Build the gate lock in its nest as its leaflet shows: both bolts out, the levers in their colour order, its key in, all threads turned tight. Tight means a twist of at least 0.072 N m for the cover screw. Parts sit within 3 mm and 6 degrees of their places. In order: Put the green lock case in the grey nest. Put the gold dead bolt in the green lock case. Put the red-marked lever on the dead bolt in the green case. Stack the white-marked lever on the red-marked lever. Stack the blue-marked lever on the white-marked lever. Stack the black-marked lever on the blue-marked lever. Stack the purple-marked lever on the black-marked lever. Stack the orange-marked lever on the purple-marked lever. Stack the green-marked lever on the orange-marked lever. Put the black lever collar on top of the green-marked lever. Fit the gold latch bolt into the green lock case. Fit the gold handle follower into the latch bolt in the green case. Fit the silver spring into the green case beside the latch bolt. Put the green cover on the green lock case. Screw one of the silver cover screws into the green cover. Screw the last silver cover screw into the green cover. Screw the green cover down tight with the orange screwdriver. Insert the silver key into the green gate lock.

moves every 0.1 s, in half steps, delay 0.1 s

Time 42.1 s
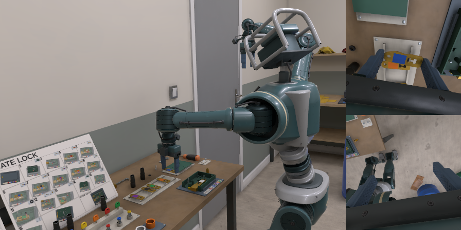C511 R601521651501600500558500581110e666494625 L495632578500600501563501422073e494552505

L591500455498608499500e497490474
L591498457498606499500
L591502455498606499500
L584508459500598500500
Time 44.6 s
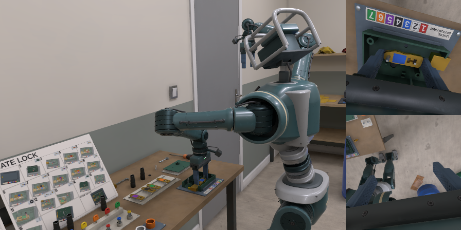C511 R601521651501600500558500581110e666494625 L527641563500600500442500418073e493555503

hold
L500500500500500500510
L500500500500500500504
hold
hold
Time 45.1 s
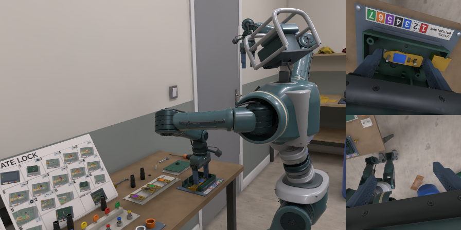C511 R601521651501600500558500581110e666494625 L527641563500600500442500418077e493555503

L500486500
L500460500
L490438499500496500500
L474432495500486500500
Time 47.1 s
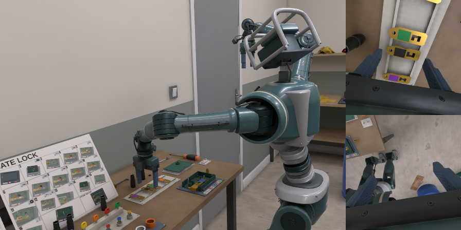C511 R601521651501600500558500581110e666494625 L467637552500600500582500443081e493554486

hold
L500518500
L500536500
L501532498
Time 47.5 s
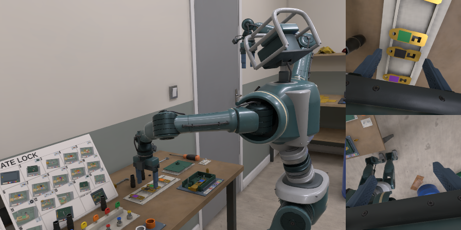C511 R601521651501600500558500581110e666494625 L467639552500600500582500442081e493556487

L500516500
L500506500
hold
hold
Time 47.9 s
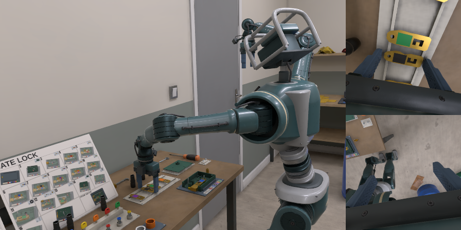C511 R601521651501600500558500581110e666494625 L467643552500600500582500442081e493557487

hold
L500500500500500500488
hold
hold
hold
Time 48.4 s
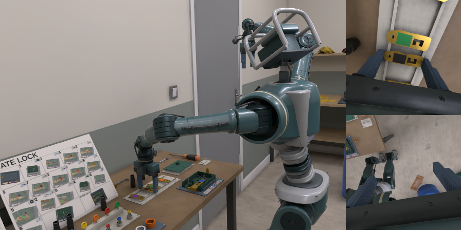C511 R601521651501600500558500581110e666494625 L467643552500600500582500442073e493557487

L500490500
L500474500
L500454500
L500436500
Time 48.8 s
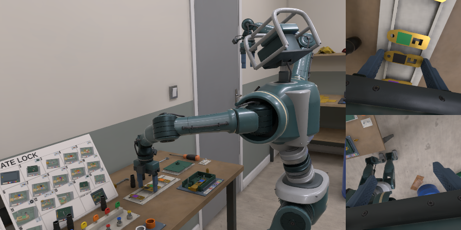C511 R601521651501600500558500581110e666494625 L467639551500600500582500442073e493555486

L515434504501510498500e502468486
L539444509500530500500e502470486
Re500502500 L565466512500550500500e503476490
L585484517500564500500
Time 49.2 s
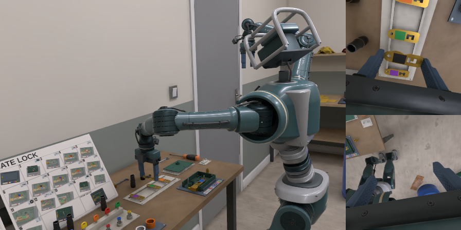C511 R601521651501600500558500581110e667493626 L472627553499600500573501431073e493549483

L597498518498572499500
L598498521500574500500
L599500519500574500500e499492518
L599500519500574500500
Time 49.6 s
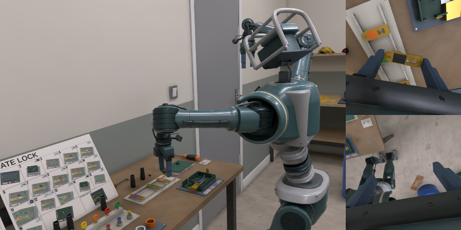C511 R601521651501600500558500581110e666494625 L492626556499600500529500404073e493548485

L599500519500574500500
L599500519499574498500
L595506518498576499500
L590516519500576500500e500502552
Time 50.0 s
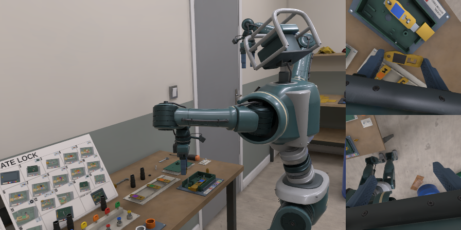C511 R601521651501600500558500581110e666494625 L513626560500600500473500404073e493547493

L573532514501560498500e501510548
L547550509501530498500
L522548504
L506526500500500500500
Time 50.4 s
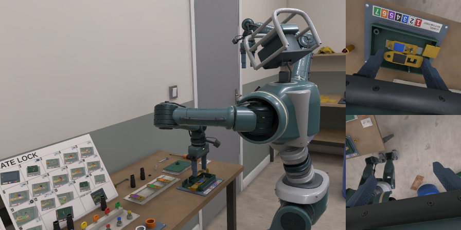C511 R601521651501600500558500581110e666494625 L527634563500600500442500418073e493551501

hold
hold
L498502501
L498506501
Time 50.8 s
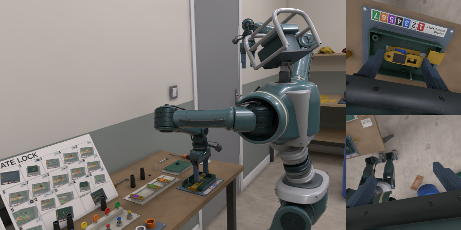C511 R601521651501600500558500581110e666494625 L527636563500600500442500418073e493552501

L500510500
L500510500
L500508500
hold
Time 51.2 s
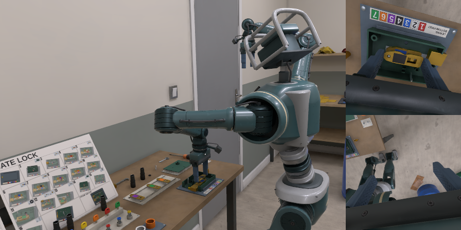C511 R601521651501600500558500581110e666494625 L527638563500600500442500418073e493553502

hold
hold
L500508500
L500516500
L500516500
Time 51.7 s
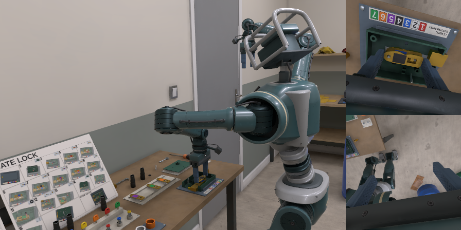C511 R601521651501600500558500581110e666494626 L527639563500600500442500418073e493554502

L500510500
L500504500502500501500
hold
hold
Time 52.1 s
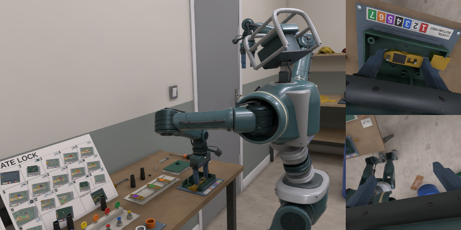C511 R601521651501600500558500581110e666494625 L527641563500600501442500418073e493555502

L500500500500500500510
L500500500500500500504
L500496500
L500474500
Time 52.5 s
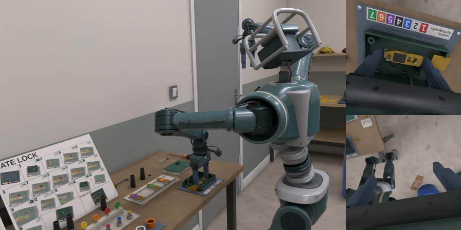C511 R601521651501600500558500581110e666494625 L527641563500600501442500418077e493555502

L494454498500496500500
L468454489500480500500
L438466477500460500504
L416480466500448500500e499482435
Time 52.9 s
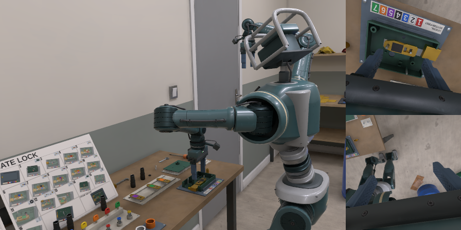C511 R601521651501600500558500581110e666494626 L520632561500600501455501411079e493551495

L408492464498442499500
L404496463500438500500
L404498463500438500500
L402496463500438500500
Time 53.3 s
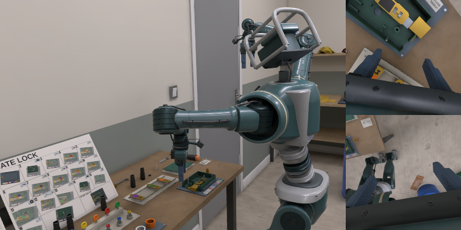C511 R601521651501600500558500581110e666494626 L500631553500600501497501400081e494550482

L404496463500438500500
L404496463500438500500
L404496463500438500500e504500476
Re498502499 L406496466500440500500e503496488
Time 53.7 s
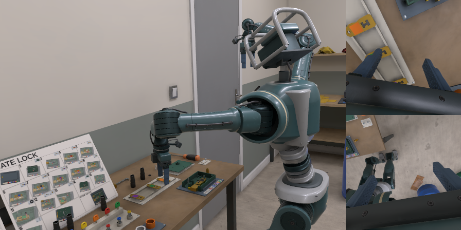C511 R601521651501600500558500581110e667493626 L480630545500600500542500409081e495550475

L404498463500440500500e502498494
L404500463500438500500
L410504467500440500500
L440530477500460500500
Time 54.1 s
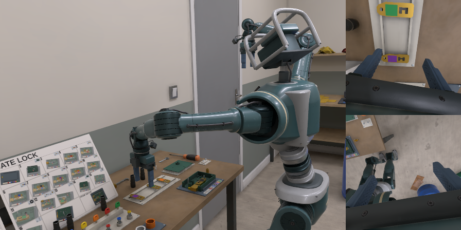C511 R601521651500600500558500581110e666494626 L460630538500600501577500436081e495551475

L472548490499484502500
L490538497499496502500
L498514499
hold
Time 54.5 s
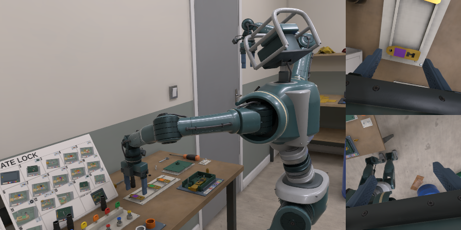C511 R601521651501600500558500581110e666494626 L456637536500600500582500443081e494555477

L500500500
L500504500
L499520502
L499534502498502499500
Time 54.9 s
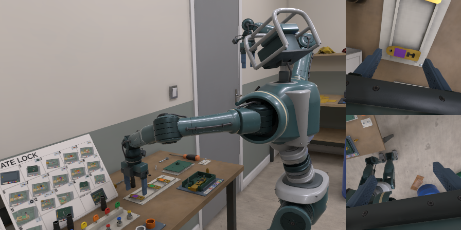C511 R601521651501600500558500581110e666494626 L456638536500600501582501443081e494555477

L500532500
L500518500
hold
hold
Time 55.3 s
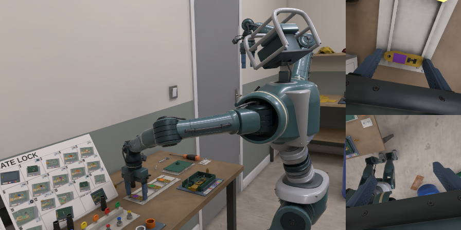C511 R601521651501600500558500581110e666494626 L456643537500600500581500442081e494558479

hold
L500500500500500500488
hold
hold
hold
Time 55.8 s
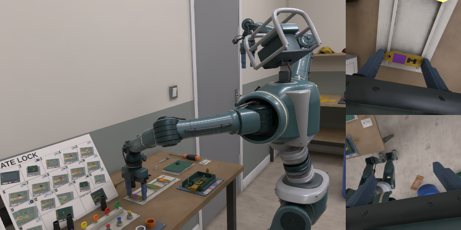C511 R601521651501600500558500581110e666494626 L456643537500600500581500442073e494558479

L500498500
L500482500e502484494
L500464500e500474494
L500444500e501474490
L508438502500504500500e502478486
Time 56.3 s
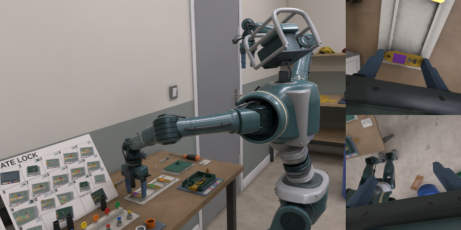C511 R601521651501600500558500581110e666494626 L456638537500600500581500442073e494554477

L541458516500526500500e505478483
L579486530500550500500
L598502535500562500500
L600502538500564500500
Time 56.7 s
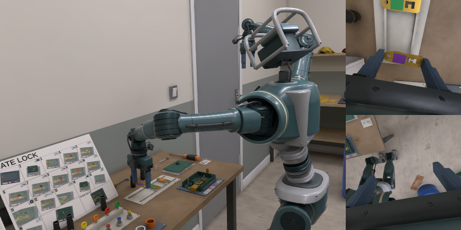C511 R601521651501600500558500581110e666494626 L467631541499600500565500424073e495551474

L600502538500564500500
L601502538500564500500e496494524
L600502538499564498500e495490528
L600502538499564498500e494494538
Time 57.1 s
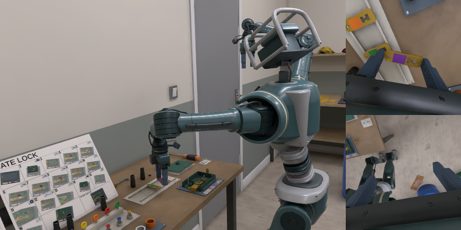C511 R601521651501600500558500581110e666494626 L488631548499600500524500403073e494550479

L600502536500564500500e494496544
L600502536500564500500
L600502538500564500500
L598506537500562500500
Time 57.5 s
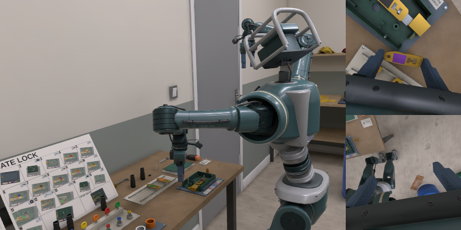C511 R601521651501600500558500581110e666494626 L510631556499600500476500403073e493549490

L587516532501554498500
L570526525501544498500
L539520515500526500500
L515508506
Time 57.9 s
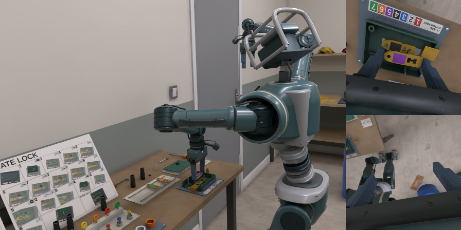C511 R601521651501600500558500581110e666494626 L526635562500600500443500418073e493552501

hold
hold
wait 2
L498502499
L498506499501500498500
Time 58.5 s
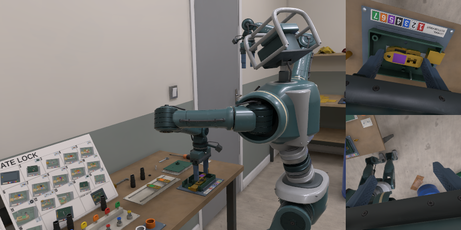C511 R601521651501600500558500581110e666494626 L527636563500600500442500419073e493552501

L498510499
L500512500
hold
L500504500
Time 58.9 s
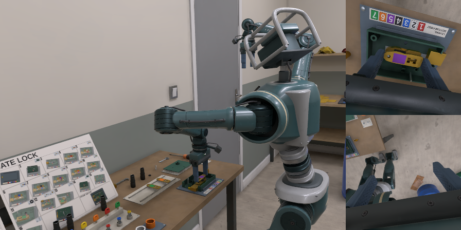C511 R601521651501600500558500581110e666494626 L527638563500600500442500419073e493554501

hold
hold
L500506500
L500512500
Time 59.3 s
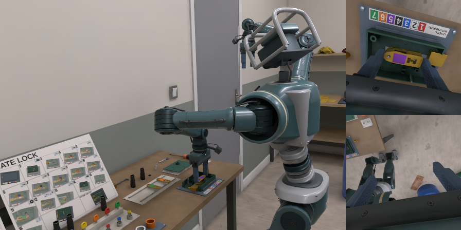C511 R601521651501600500558500581110e666494626 L527638563500600500442500419073e493554501

L500512500
L500508500
hold
L500502500
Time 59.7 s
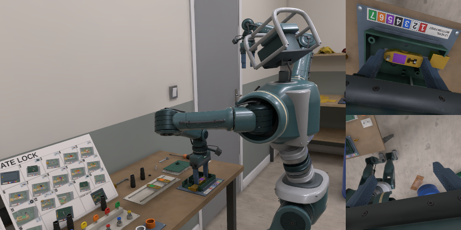C511 R601521651501600500558500581110e666494626 L527640563500600500442500419073e493555502

hold
hold
L500500500500500500510
L500500500500500500504
L500496500
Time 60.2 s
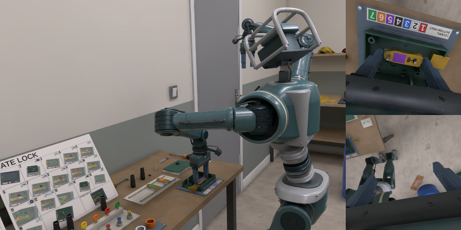C511 R601521651501600500558500581110e666494626 L527640563500600500442500419078e493555502

Re500502500 L501478498e500480500
L494458500500494500500
L467456507500466500500
L438466516500434500504
